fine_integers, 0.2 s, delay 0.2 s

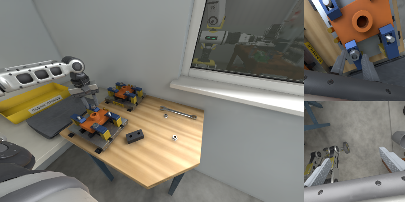R 269 -419 206, 0 0 -100, -7 -100 0, 110. L 354 499 112, 0 0 -100, -79 61 0, 34. Base. Camera 118 37 455, 71 34 -61, 43 -90 0
26923,-41911,20551,-31369,1172,-49,11000,35384,49885,11169,-13892,28145,-45,3410,0,0,0

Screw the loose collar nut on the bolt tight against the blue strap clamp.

26917,-41913,20560,-31368,1173,-48,11000,35400,49875,11155,-24861,19276,1,3410,-21,0,0
